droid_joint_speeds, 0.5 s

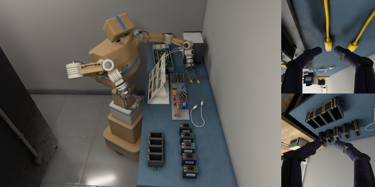R joints -12 126 36 116 -67 12 57, 432 -417 325, 56 -5 -83, 9 100 0, 25, tips 0 -21 146, 0 21 146. L joints 66 50 -64 61 -64 9 -46, 529 353 33, 35 -46 -82, 79 61 0, 24, tips 0 21 146, 0 -20 146. Torso joints 544. Base. Camera 940 -1086 1248, -41 59 -69, 85 52 -6

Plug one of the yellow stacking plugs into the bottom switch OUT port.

[0.00, 0.00, 0.00, 0.00, 0.00, 0.00, 0.00, 0.80, 0.000, 0.000, 0.000, 0.000, 0.000, 0.000, -0.02, -0.07, -0.03, -0.10, 0.06, 0.01, -0.05, 0.81, 0.000, 0.000, 0.000, 0.000, 0.000, 0.000, 0.000, 0.000, 0.000, 0.000]
